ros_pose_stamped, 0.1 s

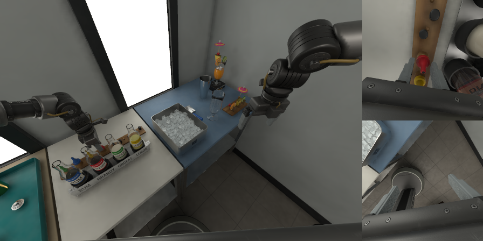R 450 -310 281, 0 0 -100, 9 -100 0, 110. L 525 409 59, 0 0 -100, -85 -52 0, 36. Base. Camera 130 -4 666, 68 -4 -74, -5 -100 0
right_pose: {position: {x: 0.4502, y: -0.3101, z: 0.2806}, orientation: {x: -0.999, y: -0.048, z: 0.001, w: 0.001}}
right_gripper: {position: 0.1100}
left_pose: {position: {x: 0.5251, y: 0.4090, z: 0.0594}, orientation: {x: 0.872, y: -0.489, z: -0.001, w: 0.002}}
left_gripper: {position: 0.0356}
base: {forward: 0.0000, left: 0.0000, turn_left: 0.000}

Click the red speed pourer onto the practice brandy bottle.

right_pose: {position: {x: 0.4502, y: -0.3100, z: 0.2809}, orientation: {x: -0.999, y: -0.047, z: 0.001, w: 0.001}}
left_pose: {position: {x: 0.5252, y: 0.4090, z: 0.0572}, orientation: {x: 0.872, y: -0.489, z: 0.000, w: 0.002}}
